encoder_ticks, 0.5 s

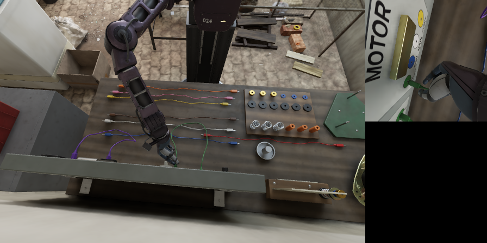R joints 93 30 -127 70 100 -26 156, 663 -120 63, 57 71 -41, 0 -50 -87, 7, tips 12 26 104, 13 53 106, 5 37 61, -8 34 54, -18 33 48. Torso joints 690. Base. Camera 750 -63 739, -36 -6 -93, -9 100 -3
3107,2389,607,2850,3188,1747,3827,7,12,26,104,13,53,106,5,37,61,-8,34,54,-18,33,48,690,0,0,2048

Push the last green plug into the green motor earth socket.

3106,2386,609,2846,3189,1745,3826,0,13,32,104,14,42,105,6,36,62,-9,34,56,-17,33,50,690,0,0,2048
